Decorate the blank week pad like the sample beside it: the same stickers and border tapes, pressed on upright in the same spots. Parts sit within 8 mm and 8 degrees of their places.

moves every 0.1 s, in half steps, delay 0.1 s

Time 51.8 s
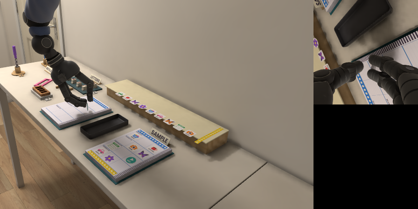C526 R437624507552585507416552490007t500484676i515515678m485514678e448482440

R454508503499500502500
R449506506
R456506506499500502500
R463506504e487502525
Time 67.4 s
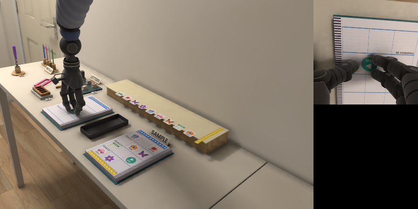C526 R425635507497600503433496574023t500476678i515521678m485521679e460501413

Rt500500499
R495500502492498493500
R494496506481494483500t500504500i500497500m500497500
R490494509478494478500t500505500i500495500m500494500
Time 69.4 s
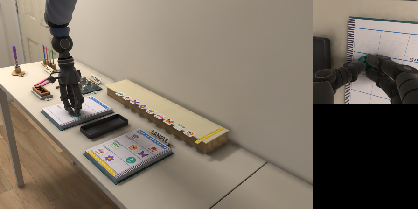C526 R427635504515598485431522569000t500488676i515510678m485510678e451490437

R501500496514498515500t500504498i500496498m500496498
R501502496515500518500t500514494i500488495m500489495
R503500499516500516500t500523488i500481491m500481491
R501502498514500513500t500526485i500479489m500479489
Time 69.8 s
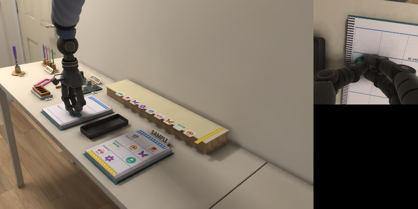C526 R428635504505600495428507569000t500494674i515506677m485506677e456493424

R499502497511500510500t500521487i500481490m500481490
R497500501508500509500t500508494i500492495m500492495
R495498502506500506500t500491502i500507500m500507500
R494498504504500506500t500483503i500515501m500514501
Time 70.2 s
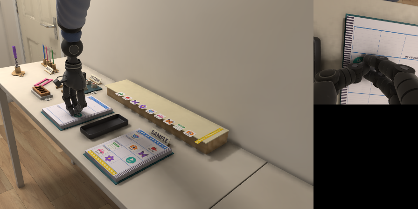C526 R428636504497600502428496569000t500496673i515505676m485505676e459496413

R494496504505500504500t500484504i500514502m500514502e502504488
R494496504505502504500t500487503
R495494502t500491503
R496486499501500503500t500492502
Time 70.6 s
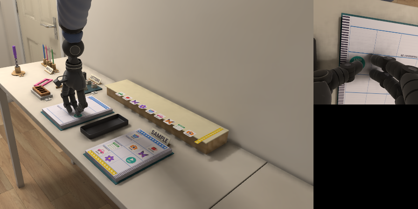C526 R427635505494600506428492569014t500482676i515519678m485518678e460496410

R498482499
Rt500499500
R496496501t500503499
hold
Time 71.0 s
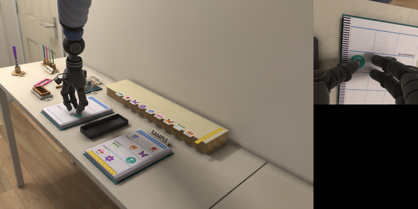C526 R427633504493600506428491569021t500476677i515519678m485519678e460495408

hold
R494502504502500501500t500501500
R491506508504500501500
R492512506
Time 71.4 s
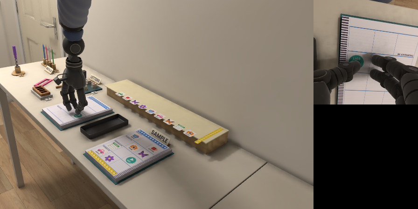C526 R426633505493599507428490569018t500479676i515519678m485519678e460496408

R495514502
R496510501e500506506
hold
hold
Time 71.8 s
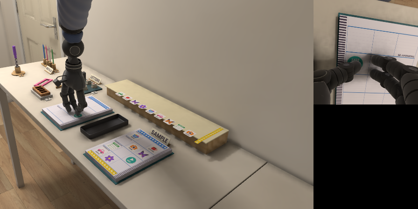C526 R426635505493599507428490569017t500480676i515519678m485519678e460497409

hold
R492494504t500502501i500497500m500497500
R491480508500496500500t500501500i500498499m500498499
R501468509500488494500t500511496i500490497m500490497
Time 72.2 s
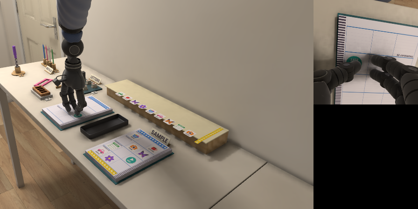C526 R426634506493600507428490569015t500480676i515518678m485518678e460496410

R511460510499480485500t500520491i500484494m500484494
R525462515498474480500t500501500i500499500m500499500
R537470523497472478500t500503500i500498500m500498500e485458537
R543476527497472478500t500490506i500508504m500508504e485464539
